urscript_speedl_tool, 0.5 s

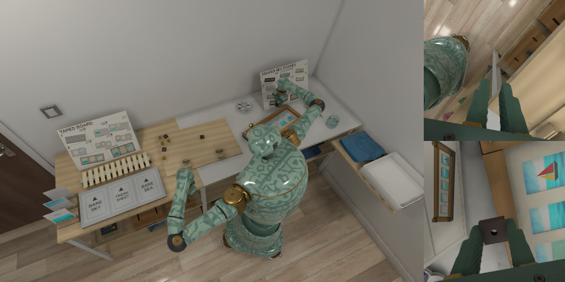R 481 1283 1239, 2 100 -2, 60 -2 -80, 29. L -145 1236 516, 0 100 0, -75 0 66, 14. Base. Camera 1382, -1 82 58, 100 1 0

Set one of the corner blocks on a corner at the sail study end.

speedl(in_tool([0.106, 0.028, 0.038, 0.04, -0.01, -0.04]), a=5) # right
rq_move(255) # right
speedl(in_tool([0.000, 0.000, 0.000, 0.00, 0.00, 0.00]), a=5) # left
rq_move(223) # left
set_base([0.000, 0.000, 0.000])
